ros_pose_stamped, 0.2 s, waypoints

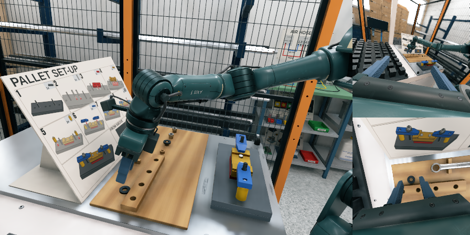R 631 -349 64, 21 -16 -96, -57 -82 1, 42. L 439 278 287, 31 -95 -7, -95 -31 3, 110. Base. Camera 751 78 376, -46 -81 -37, -88 46 8
right_pose: {position: {x: 0.6310, y: -0.3491, z: 0.0641}, orientation: {x: 0.946, y: -0.294, z: 0.125, w: 0.046}}
right_gripper: {position: 0.0416}
left_pose: {position: {x: 0.4387, y: 0.2782, z: 0.2866}, orientation: {x: 0.598, y: -0.421, z: 0.547, w: 0.407}}
left_gripper: {position: 0.1100}
base: {forward: 0.0000, left: 0.0000, turn_left: 0.000}

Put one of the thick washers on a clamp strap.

right_pose: {position: {x: 0.6387, y: -0.3524, z: 0.0530}, orientation: {x: 0.945, y: -0.296, z: 0.130, w: 0.048}}
left_pose: {position: {x: 0.4386, y: 0.2781, z: 0.2867}, orientation: {x: 0.598, y: -0.421, z: 0.547, w: 0.408}}
